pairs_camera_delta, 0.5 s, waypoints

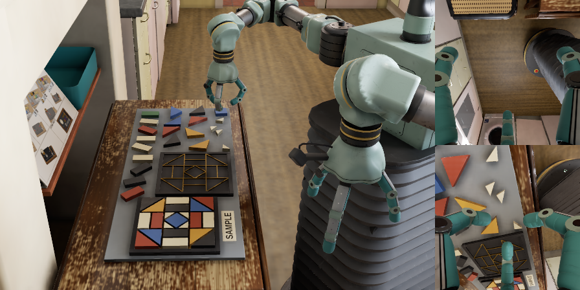R 16 -120 1598, -1 86 52, 72 36 -59, 50, tips 0 -34 136, 28 16 133, -28 16 133. L 212 116 866, -1 85 52, -51 -45 73, 142, tips 0 82 147, 71 -41 147, -71 -41 147. Base. Camera 1600, 1 -85 -52

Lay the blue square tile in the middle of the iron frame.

R: position x=-6 y=-12 z=+185 rotation rx=+0.2 ry=-5.6 rz=-3.0 grip=+1 thumb thumb_x=+0 thumb_y=+1 thumb_z=-2 index index_x=+1 index_y=+0 index_z=+0 middle middle_x=-1 middle_y=+0 middle_z=+0 | L: position x=+0 y=+0 z=+0 | base forward=+0 left=+0 turn_left=+0.0
